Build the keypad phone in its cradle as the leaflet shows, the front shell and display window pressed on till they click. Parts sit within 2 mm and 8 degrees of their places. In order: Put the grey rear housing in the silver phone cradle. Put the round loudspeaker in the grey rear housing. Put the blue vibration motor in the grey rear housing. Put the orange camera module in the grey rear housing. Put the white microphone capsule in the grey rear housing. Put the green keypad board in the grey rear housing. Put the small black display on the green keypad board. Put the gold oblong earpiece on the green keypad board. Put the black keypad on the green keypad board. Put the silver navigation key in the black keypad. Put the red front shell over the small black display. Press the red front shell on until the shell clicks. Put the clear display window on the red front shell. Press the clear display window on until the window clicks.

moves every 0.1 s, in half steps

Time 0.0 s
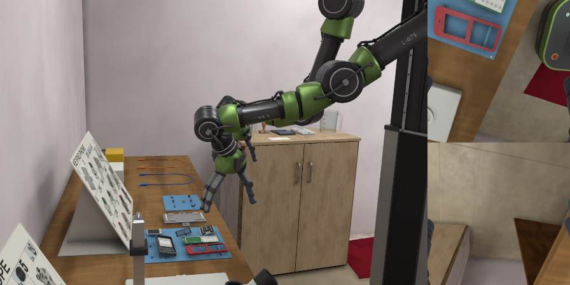C512 R532612693500600500411500454126t500425646i512574647m488574647e588549633 L516602533500600500589500545126t500575645i512426647m488426647e584516522

R504498498 L514494499500500503500
L514494499
hold
hold
hold
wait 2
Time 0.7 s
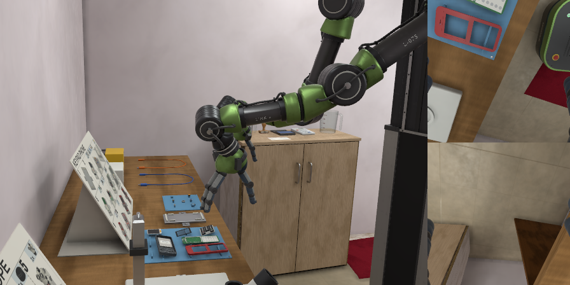C512 R532612693500600500411500454126t500425646i512574647m488574647e588549633 L516601533499600500589501545126t500575645i512426647m488426647e585518522

hold
hold
R498500496t500501500i500499500m500499500 L506490497
R478498482502500507500t500509500i500491500m500491500 L478468488500498511500
R452498466502500513500t500512500i500488500m500488500 L447440478501496525500
R433496452502500515500t500511500i500489500m500489500 L428418469500494535500
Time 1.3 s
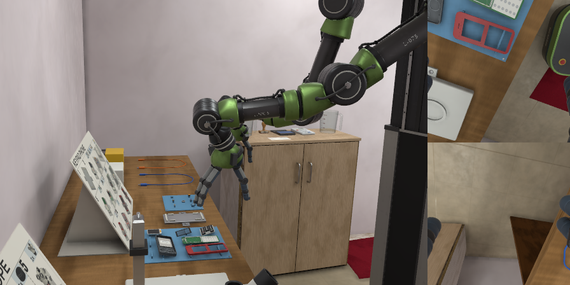C512 R527612690496600501411497454112t500435646i512564647m488564647e588549633 L509596531491600500588508547126t500575645i512426647m488426647e585517521

R429496445501500517500t500510499i500490499m500490499 L425408463500492538500
R429496442501502517500t500511500i500489500m500489500 L428402460500492538500
R431494439501502517500t500511500i500489500m500489500 L429398459500492538500
R433494437501502517500t500512500i500488500m500488500 L435394459499492537500
R435494434499502516500t500511498i500489497m500489497 L442392457499492537500
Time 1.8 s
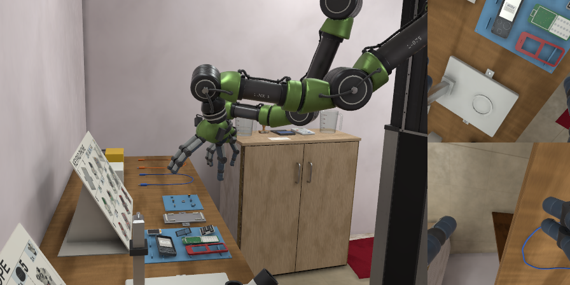C512 R511611677485599502412487455080t500450646i512548647m488548647e584549630 L493575522465594498580531551126t500575645i512426647m488426647e587520518

R438494432498502517500t500511493i500489492m500489492 L452388455499492537500
R442492430496502516500t500512487i500488486m500488486 L460386452499494537500
R445492427496502516500t500511491i500493495m500493495 L467384447497492538500
R448490424495502514500t500511497i500493499m500493499 L473382447496492537500
R450492421495502514500t500504494i500496495m500496495 L481382447496492537500
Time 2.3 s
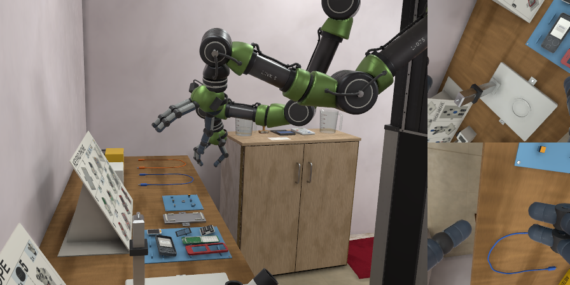C512 R498610662474597500413477457049t500468636i512534638m488534638e582549627 L483550512442581494566552555126t500575645i512426647m488426647e589522514

R453490421495502514500t500505498i500495497m500495497 L487380447497492535500
R455490420495502514500t500497496i500502496m500502496 L495380446497492535500
R457490417493502513500t500501499i500500499m500500499 L502380445494490536500
R461490415493502510500t500509496i500494498m500494498 L512382443494490536500
R466490414493502510500t500500499i500500499m500500499 L521382443494490536500
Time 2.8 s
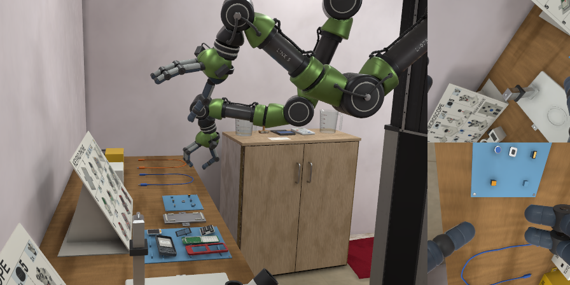C512 R488608645466594497414468460039t500473630i512529633m488529633e580548624 L482524500423563487547568556126t500575645i512426647m488426647e591523509

R469488413493502510500t500507495i500494496m500494496 L528384441494490536500
R471488413490504510500t500494500i500503498m500503498 L535384442493490534500
R474488410490504510500 L542388440493488534500
R478488409490504507500 L549392442493488531500
R481490409490502507500 L556396440493488531500
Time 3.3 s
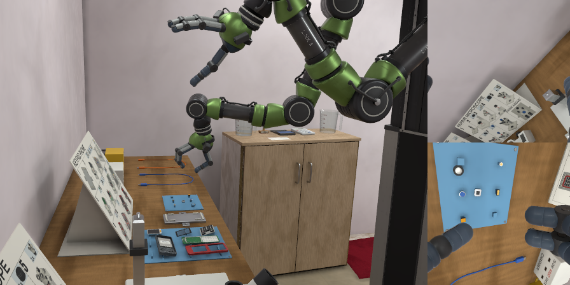C512 R481605626460591493416460464046t500468630i512531630m488531630e578548620 L489500488412542478524580555126t500575645i512426647m488426647e594525505

R485488407490502507500t500499500 L561398440493488531500
R488488407490502507500 L568404435490486532500
R491488407490504505500 L574408435491486530500
R495488405490504505500 L582418432490484529500
R499488407489504503500 L588426429491482527500
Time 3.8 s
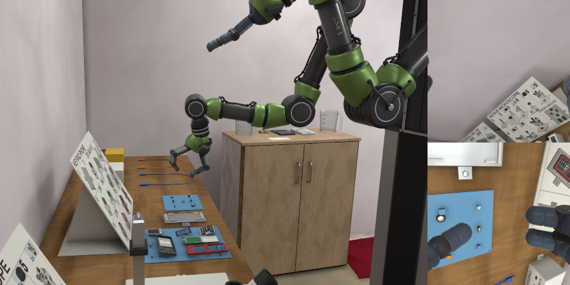C512 R478603606456589488417454469046t500468630i512531630m488531630e577547616 L503480474408520467500586551126t500575645i512426647m488426647e598527499

R504488405489502503500 L591440423491480524500
R505488406490502502500 L593452417492478520500
R509488405490502502500 L589474408493478513500
R514488406492504500500 L584496401497476506500
R516488406490504499500 L571524394501476499500
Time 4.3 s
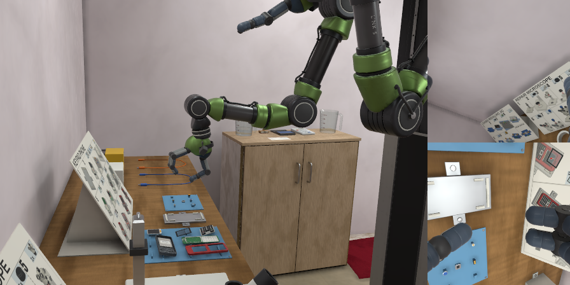C512 R479601586454587483416452474047t500468630i512531630m488531630e576547611 L521472455413508452483588545126t500575645i512426647m488426647e605531491

R521488407490504499500 L561546393505476494500
R522490409490502499500 L547566396508478488500
R526490410489502498500 L537578401512480484500
R528488414490502496500 L531590408513482480500
R530490418490502496500 L527596413516484480500
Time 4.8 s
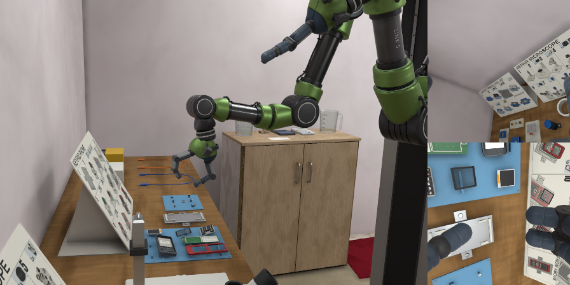C512 R484599567456587478415452480047t500468630i512531630m488531630e576547607 L530488434422521441485586549126t500575645i512426647m488426647e614534486

R530490427493502496500 L524598421516486480500
R529492437494502497500 L523592431515486481500
R525492450 L521578445514490483500
R520494461497500497500 L517560461511492488500
R513496477497500497500 L512538478507496493500
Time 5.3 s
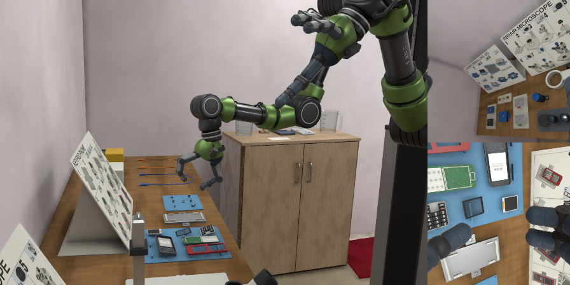C512 R489597555457587476414453482047t500468630i512531630m488531630e577546603 L534505422431536438491582557126t500575645i512426647m488426647e618536484

hold
L506506497
hold
R504500498
hold
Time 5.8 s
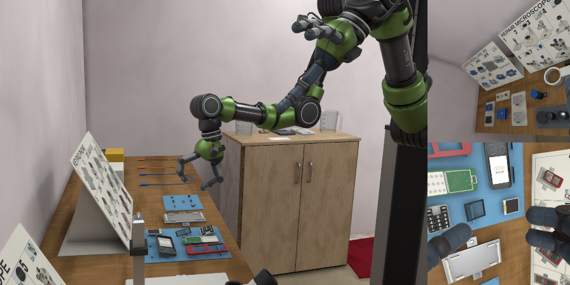C512 R489597554458587475413453483047t500468630i512531630m488531630e577546603 L534506421431537437492582557126t500575645i512426647m488426647e619536484

hold
hold
R507498498 L506500497
L508500497
hold
R504500498
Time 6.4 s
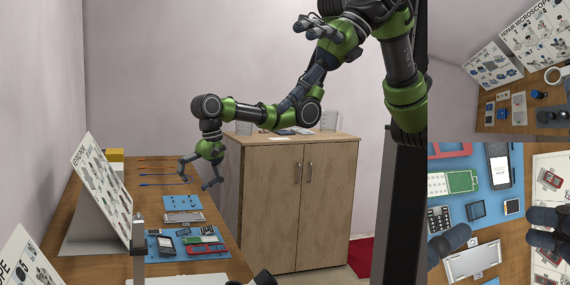C512 R489597554458587475413453483047t500468630i512531630m488531630e577546603 L534506421431537437492582557126t500575645i512426647m488426647e619536484

hold
hold
hold
B502499500
B510495500
B522489500
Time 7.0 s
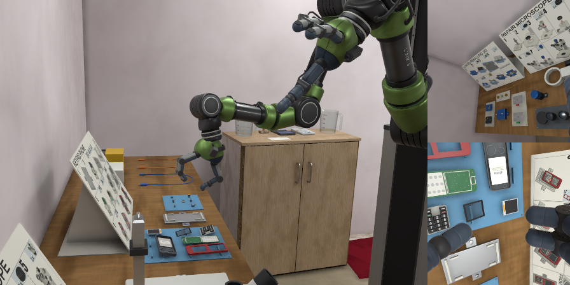C512 R489597554458587475413453483047t500468630i512531630m488531630e576546603 L534506421431537438492582557126t500575645i512426647m488426647e618536484

B533484499
L487506499 B538482499
B537483499
B529486500
B517492500
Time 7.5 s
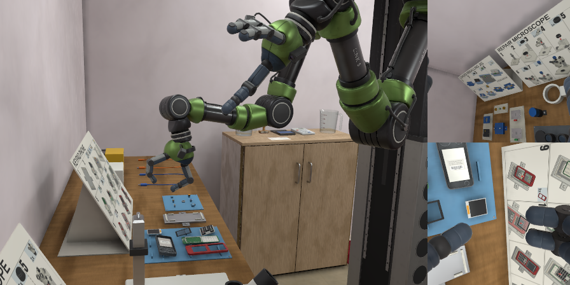C512 R466598554458588475413454483047t500468630i512531630m488531630e557546603 L510507420431537438493582557126t500575645i512426647m488426647e598536483

hold
hold
hold
hold
L486506498501500499500
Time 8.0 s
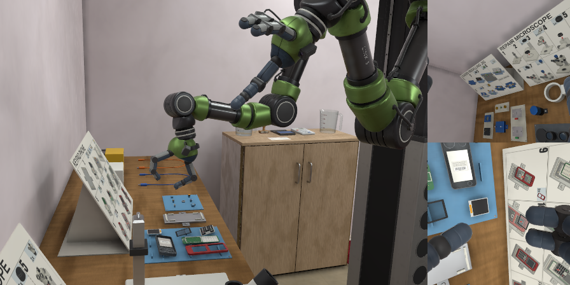C512 R469596554457587475414453483047t500468630i512531630m488531630e556546603 L515506420431536438492582557126t500575645i512426647m488426647e597536483

hold
hold
hold
hold
hold
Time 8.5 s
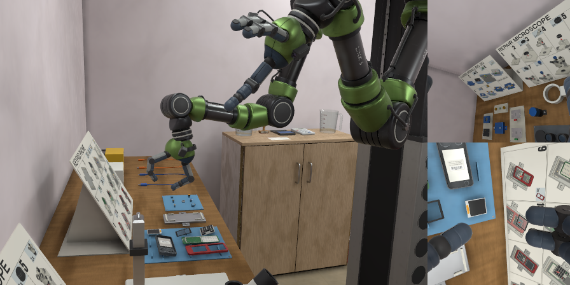C512 R467597554458587475413453483047t500468630i512531630m488531630e555546603 L512506420431537438492582557126t500575645i512426647m488426647e597536483

hold
hold
R500502500 L499504499
R503510500e487504496 L503510500e490506502
R506524500e487520496 L506524500e490522502
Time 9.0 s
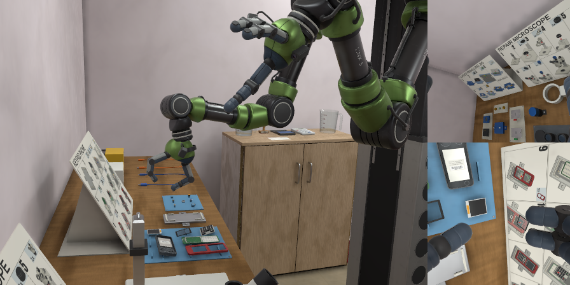C512 R467598554458587475413453483047t500468630i512531630m488531630e555546603 L512507420431537438492582557126t500575645i512426647m488426647e597536483

R506542500e487536496 L508542500e492538503
R504556498e486544495 L507560498e495550506
R504564498e486546495 L504566498e496554507
R501560499e486546495 L503562497e493552504
R503554500e487548496 L501556499e490550502
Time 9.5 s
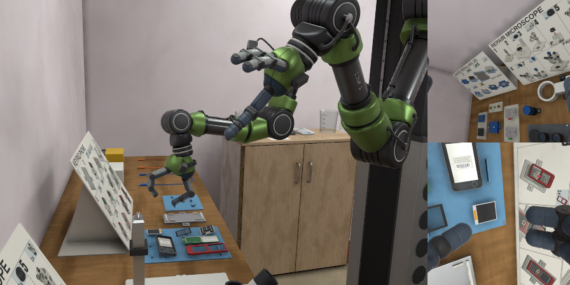C512 R468609554458587475413453483047t500468630i512531630m488531630e555556603 L512518420431537438492581557126t500575645i512426647m488426647e598546484

R503550500e487548496 L504550498e489548500
R506552500e487548496 L506552500e490548502
R504550498e486546495 L506550500e489548500
R504542498e486546495 L504544498e486544498
Re486534495 Le483530495
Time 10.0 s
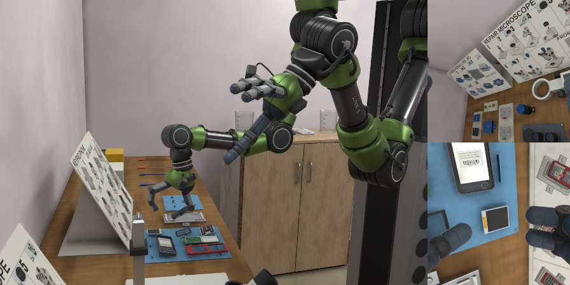C512 R468620554458587475413453483047t500468630i512531630m488531630e555567603 L513530420431537438492582557126t500575645i512426647m488426647e597558484

R503510500
L504502498
hold
hold
R505500488503500497500
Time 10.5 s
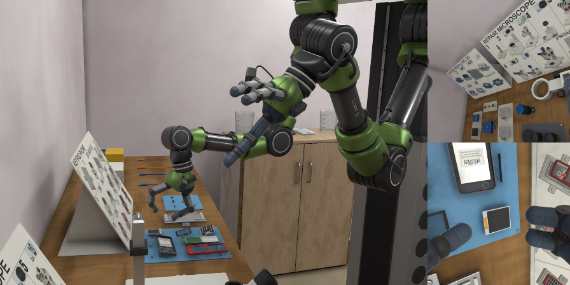C512 R468621554458587475413453483047t500468630i512531630m488531630e555570603 L513530420431537438492582557126t500575645i512426647m488426647e597560483

R508500477505500494500
R508498459510500490500
R512500446511502488500
R514500432514502488500
R517508426515502487500
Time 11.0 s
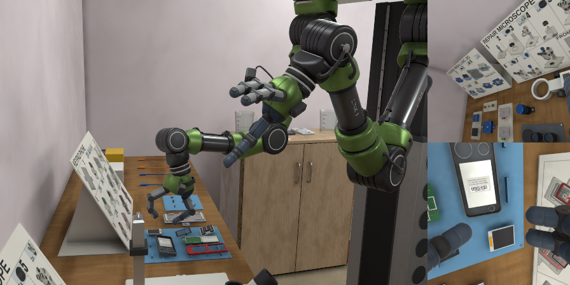C512 R470621544464592482410461480047t500468630i512531630m488531630e550567597 L512530420431537438492582557126t500575645i512426647m488426647e597560483

R514516432518500481500
R512526446519500477500
R507530466520500475500
R506528481518500478500
R505516494511500485500
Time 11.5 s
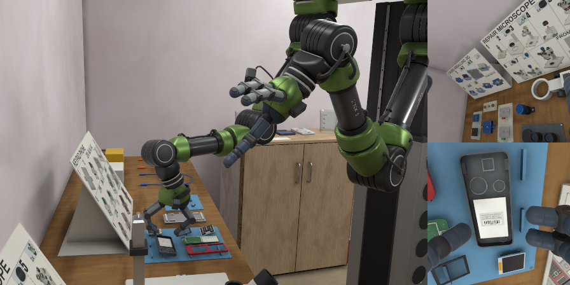C512 R471627535479598495405479477047t500468630i512531630m488531630e539556584 L512530420431537438492581557126t500575645i512426647m488426647e597560483

R506506500
hold
hold
hold
hold
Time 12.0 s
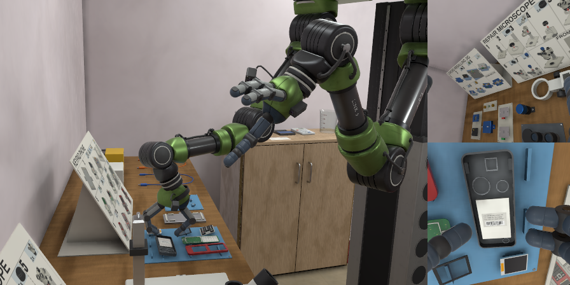C512 R472627535481598496405481476047t500468630i512531630m488531630e537554583 L513530420431537438492582557126t500575645i512426647m488426647e597560483

R503512497
R503524497
R504530498
R506526500
R506520500
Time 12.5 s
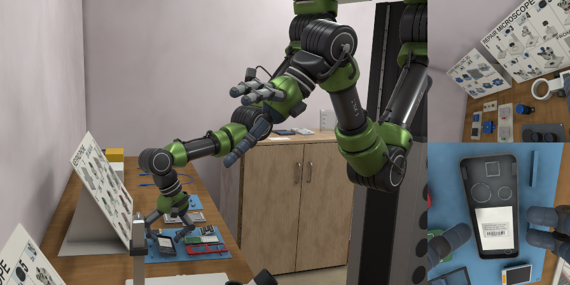C512 R471632535481598496405481476047t500468630i512531630m488531630e536553582 L512530420431537438492581557126t500575645i512426647m488426647e597560483

R506516500
hold
R506504503
hold
hold
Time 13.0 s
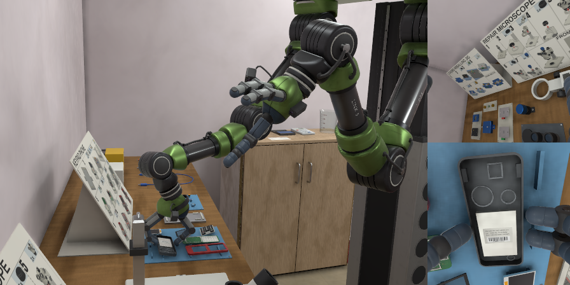C512 R471634535481598496405481476047t500468630i512531630m488531630e535552581 L512530420431537438492581557126t500575645i512426647m488426647e597560483

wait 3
R504498501
hold
hold
Rt500504500i500496500m500496500
Rt500508500i500493500m500493500
Rt500503499i500498500m500498500
Rt500501500m500498500
R506500503t500501499i500499499
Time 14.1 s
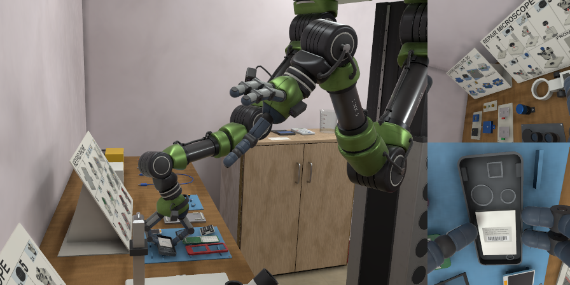C512 R471634535481598496405481476039t500472629i512528631m488528631e535552581 L512530420431537438492582557126t500575645i512426647m488426647e597560483

Rt500503499i500497499m500498499
hold
Rt500503499m500497499
hold
Rt500503499i500497500
Rt500504499
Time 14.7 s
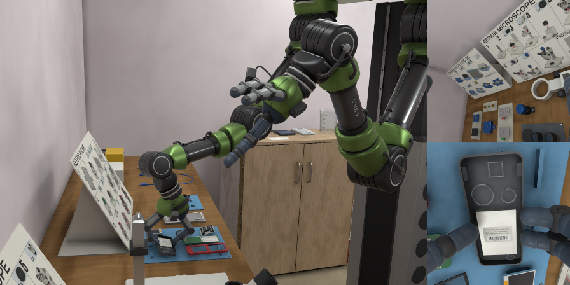C512 R471634535481598496405481476036t500473629i512527630m488527630e535553581 L513530420431537438492581557126t500575645i512426647m488426647e597560483

Rm500497500
Rt500505498i500496499m500496499
R504494501
R504484501
R504472501499504504500
R506460503496512507500
